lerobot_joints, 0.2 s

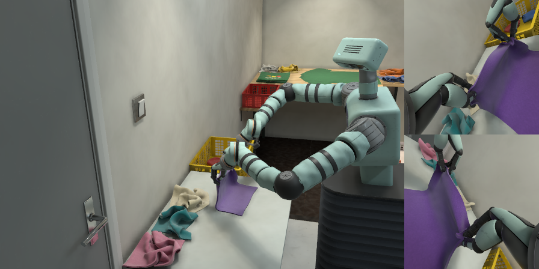R joints 89 40 -93 89 60 -50 81, 584 -30 226, 7 4 -100, 91 42 8, 0, tips 10 25 104, 17 36 103, 6 39 106. L joints 56 50 -48 95 70 -68 46, 585 159 237, 4 -3 -100, -90 43 -5, 0, tips 18 -51 98, 19 -63 108, 4 -37 102. Torso joints 242. Base. Camera 214 1523 997, 28 -89 -36, -96 -29 -3
{"right_j1.pos": 88.5, "right_j2.pos": 39.8, "right_j3.pos": -93.0, "right_j4.pos": 89.3, "right_j5.pos": 60.0, "right_j6.pos": -50.1, "right_j7.pos": 81.4, "right_grip.pos": 0, "right_thumb_x.pos": 9.9, "right_thumb_y.pos": 25.4, "right_thumb_z.pos": 104.1, "right_index_x.pos": 17.1, "right_index_y.pos": 36.3, "right_index_z.pos": 103.4, "right_middle_x.pos": 6.3, "right_middle_y.pos": 38.6, "right_middle_z.pos": 105.7, "left_j1.pos": 56.0, "left_j2.pos": 49.7, "left_j3.pos": -47.9, "left_j4.pos": 94.9, "left_j5.pos": 69.6, "left_j6.pos": -68.0, "left_j7.pos": 46.3, "left_grip.pos": 0, "left_thumb_x.pos": 17.7, "left_thumb_y.pos": -50.8, "left_thumb_z.pos": 97.9, "left_index_x.pos": 19.0, "left_index_y.pos": -63.1, "left_index_z.pos": 107.9, "left_middle_x.pos": 3.7, "left_middle_y.pos": -36.6, "left_middle_z.pos": 102.2, "t1.pos": 242.4, "forward.pos": 0.0, "left.pos": 0.0, "turn_left.pos": 0.0}

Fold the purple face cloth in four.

{"right_j1.pos": 88.1, "right_j2.pos": 37.5, "right_j3.pos": -94.3, "right_j4.pos": 84.0, "right_j5.pos": 59.6, "right_j6.pos": -46.3, "right_j7.pos": 78.9, "right_grip.pos": 0, "right_thumb_x.pos": 14.5, "right_thumb_y.pos": 46.9, "right_thumb_z.pos": 96.2, "right_index_x.pos": 16.0, "right_index_y.pos": 25.8, "right_index_z.pos": 98.2, "right_middle_x.pos": 3.9, "right_middle_y.pos": 30.8, "right_middle_z.pos": 101.0, "left_j1.pos": 56.3, "left_j2.pos": 47.2, "left_j3.pos": -48.3, "left_j4.pos": 89.8, "left_j5.pos": 68.4, "left_j6.pos": -65.2, "left_j7.pos": 42.8, "left_grip.pos": 0, "left_thumb_x.pos": 15.1, "left_thumb_y.pos": -55.5, "left_thumb_z.pos": 94.5, "left_index_x.pos": 18.8, "left_index_y.pos": -52.3, "left_index_z.pos": 106.0, "left_middle_x.pos": 3.9, "left_middle_y.pos": -34.9, "left_middle_z.pos": 101.1, "t1.pos": 242.7, "forward.pos": 0.0, "left.pos": 0.1, "turn_left.pos": 0.0}
